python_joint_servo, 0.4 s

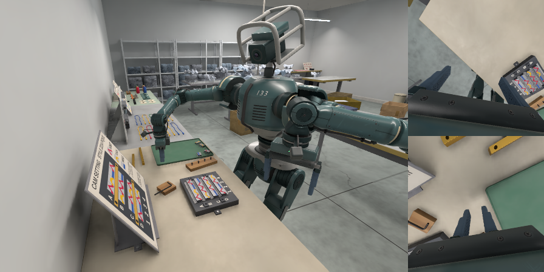R joints 77 57 -91 102 -99 79 70, 448 -275 67, 0 1 -100, -40 -92 -1, 26. L joints 136 90 -121 133 -80 100 -113, 297 349 232, 1 0 -100, 39 -92 0, 110. Torso joints 420. Base. Camera 752 634 574, -49 -79 -38, -85 53 0
right.servo_j([1.338, 0.990, -1.589, 1.784, -1.733, 1.387, 1.221])
right.gripper.move(0.026)
left.servo_j([2.377, 1.566, -2.119, 2.315, -1.394, 1.753, -1.972])
left.gripper.move(0.110)
torso.move(0.420)
base.move(0.000, 0.000, 0.000)

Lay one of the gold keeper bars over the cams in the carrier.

right.servo_j([1.358, 1.004, -1.578, 1.436, -1.661, 1.365, 1.559])
